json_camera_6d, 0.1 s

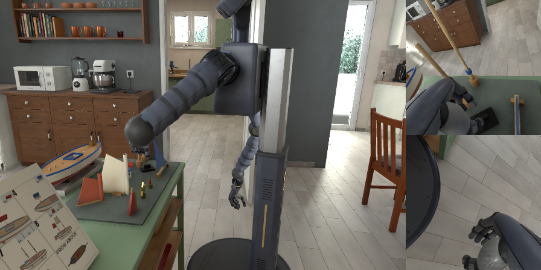R 231 432 1674, 57 81 16, -75 43 50, 31, tips 15 24 124, 21 70 125, 4 70 125, -12 70 122, -28 73 110. L -266 101 1306, 21 90 38, 47 24 -85, 11, tips 15 -28 124, 15 -65 125, 6 -44 74, -10 -40 66, -21 -39 60. Base. Camera 1286, 1 -96 -27
{"right": {"position": [0.231, 0.432, 1.674], "rotation": [-0.337, 0.403, -0.851, -0.751, 0.430, 0.502], "gripper": 0.031, "thumb": [0.015, 0.024, 0.124], "index": [0.021, 0.070, 0.125], "middle": [0.004, 0.070, 0.125], "ring": [-0.012, 0.070, 0.122], "little": [-0.028, 0.073, 0.110]}, "left": {"position": [-0.266, 0.101, 1.306], "rotation": [0.857, -0.358, 0.370, 0.468, 0.244, -0.849], "gripper": 0.011, "thumb": [0.015, -0.028, 0.124], "index": [0.015, -0.065, 0.125], "middle": [0.006, -0.044, 0.074], "ring": [-0.010, -0.040, 0.066], "little": [-0.021, -0.039, 0.060]}, "base": [0.000, 0.000, 0.000]}

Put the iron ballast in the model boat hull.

{"right": {"position": [0.231, 0.432, 1.675], "rotation": [-0.337, 0.403, -0.851, -0.751, 0.430, 0.502], "gripper": 0.031, "thumb": [0.015, 0.024, 0.124], "index": [0.021, 0.070, 0.125], "middle": [0.004, 0.070, 0.125], "ring": [-0.012, 0.071, 0.122], "little": [-0.027, 0.073, 0.110]}, "left": {"position": [-0.266, 0.108, 1.309], "rotation": [0.854, -0.366, 0.369, 0.471, 0.246, -0.847], "gripper": 0.012, "thumb": [0.015, -0.028, 0.124], "index": [0.015, -0.066, 0.125], "middle": [0.006, -0.044, 0.074], "ring": [-0.010, -0.040, 0.066], "little": [-0.021, -0.039, 0.060]}, "base": [0.000, 0.000, 0.000]}
